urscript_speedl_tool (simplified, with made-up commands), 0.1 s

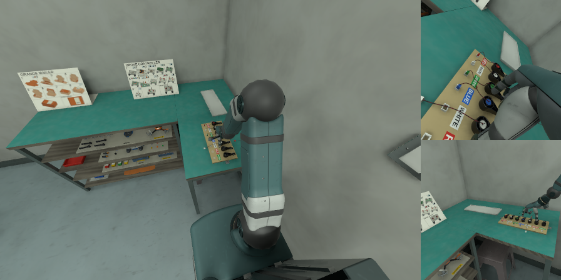R 52 676 596, -3 100 7, -11 -8 99, 61, tips 16 -5 124, 15 98 125, 6 44 74. Base. Head -14 49. Camera 747, 0 75 66, 100 0 0

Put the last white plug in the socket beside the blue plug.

speedl(in_tool([0.233, -0.021, 0.042, 0.16, 0.05, -0.42]), a=5)
rq_move(136)
set_thumb([0.001, 0.025, -0.034])
set_index([0.000, -0.058, -0.060])
set_middle([0.000, 0.000, 0.000])
set_base([0.000, 0.000, 0.00])
set_head([0.00, 0.00])
